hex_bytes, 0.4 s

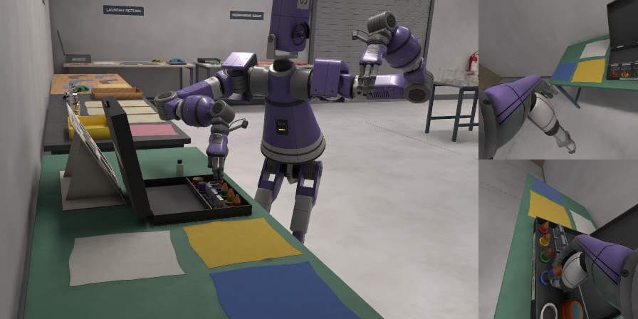R -52 488 1540, 0 100 1, -17 1 -99, 17, tips 14 30 124, 24 61 125, 6 61 125, -10 43 56. L 395 174 1469, 0 100 0, 41 0 91, 96, tips 15 12 123, 21 -106 124, 4 -106 125, -13 -107 122. Base. Camera 556, 1 27 96, 100 -3 0

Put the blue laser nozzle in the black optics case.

81281B8E57F5800802FB7800800800800800800800800800800800800800800800800800800000800800800800800800800800800800800800800800800
